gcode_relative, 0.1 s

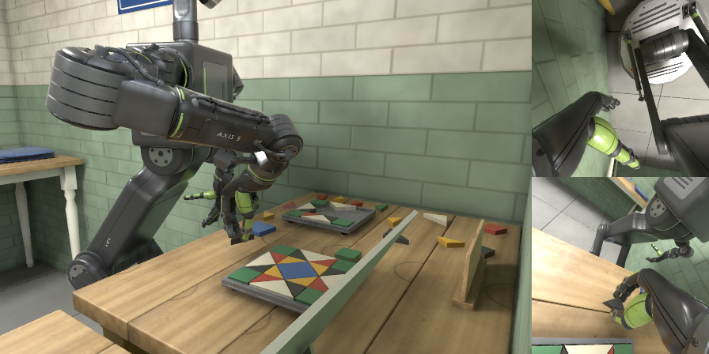R 246 -264 872, 0 1 -100, -80 61 0, 18, tips 15 29 124, 24 62 125, 6 62 125, -9 40 59, -21 40 53. L -63 192 755, -86 -22 -46, -39 -32 87, 96, tips 15 12 123, 21 -106 124, 4 -106 125, -13 -107 122, -28 -104 102. Base. Camera 478 -936 1135, -25 95 -21, 97 26 0

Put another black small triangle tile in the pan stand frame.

T1 G91 G1 X10.7 Y23.7 Z0.9 A-0.4 B-0.2 C4.3 S3.0
